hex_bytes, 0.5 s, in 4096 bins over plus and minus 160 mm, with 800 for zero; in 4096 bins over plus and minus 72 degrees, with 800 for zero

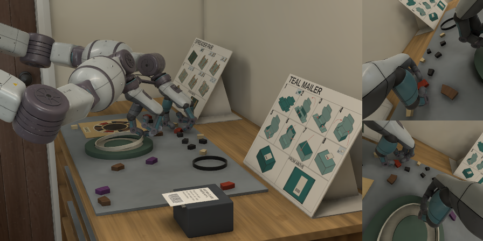R -133 571 1868, -21 98 1, 98 21 -2, 0, tips 24 46 134, 28 63 135, 9 56 79. L -20 598 2035, 0 100 1, -89 0 46, 14, tips 24 -34 133, 26 -82 135, 8 -54 93. Base. Camera 1506, -1 27 96, 100 2 0

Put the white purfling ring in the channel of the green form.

80580883B7707EA773FFF800800800800800800800800800800800800800800800E1B800800800800800800800800800800800800
